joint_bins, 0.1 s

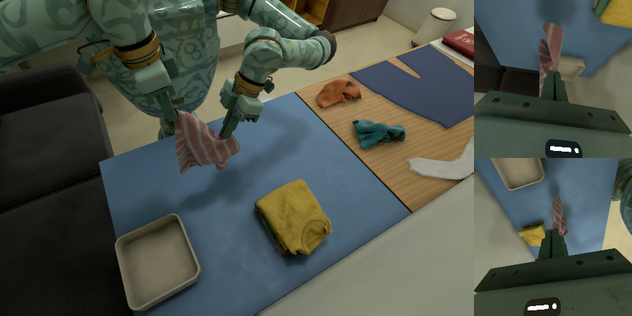R joints 107 21 -77 98 142 -119 25, 435 -30 406, 7 13 -99, -99 -9 -9, 2. L joints 70 41 -58 120 113 -102 19, 426 89 288, 13 -45 -88, 99 13 8, 2. Torso joints 382. Base. Camera 795 -32 746, -52 22 -83, 36 93 2

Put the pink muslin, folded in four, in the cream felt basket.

129 127 127 127 129 127 128 7 128 128 128 128 128 128 128 0 128 128 128 128
